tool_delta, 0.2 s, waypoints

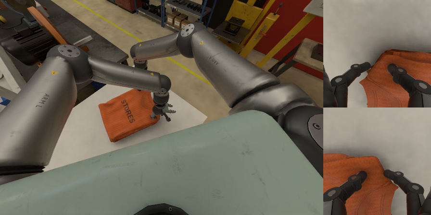R -138 661 487, -9 100 -4, 88 9 46, 30, tips 0 -28 145, 23 102 129, 0 20 147, -23 102 129. L -13 658 266, -5 100 -2, -89 -5 -46, 30, tips 0 28 144, 23 -101 131, 0 -20 147, -23 -102 129. Base. Camera 739, 0 90 44, 100 0 0

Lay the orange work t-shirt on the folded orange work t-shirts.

R500494501497500500498t500498500i500500500m500495500r500501500 L500504500503500500498t500502501i500498498m500505500r500500500 B500500500
